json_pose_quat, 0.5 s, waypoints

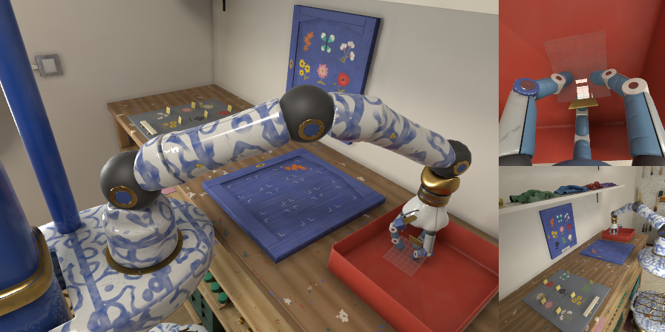R 588 -318 28, 1 0 -100, 59 81 1, 27, tips 0 -22 147, 19 10 146, -19 11 146. Base. Camera -66 -525 593, 51 67 -53, 81 -59 3
{"arm": {"position": [0.588, -0.318, 0.028], "rotation": [0.005, 0.309, 0.951, 0.004], "gripper": 0.027, "thumb": [0.000, -0.022, 0.147], "index": [0.019, 0.010, 0.146], "middle": [-0.019, 0.011, 0.146]}, "base": [0.000, 0.000, 0.000]}

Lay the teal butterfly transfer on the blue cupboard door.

{"arm": {"position": [0.588, -0.319, 0.130], "gripper": 0.028, "thumb": [0.000, -0.022, 0.146], "index": [0.019, 0.011, 0.146], "middle": [-0.019, 0.012, 0.146]}}
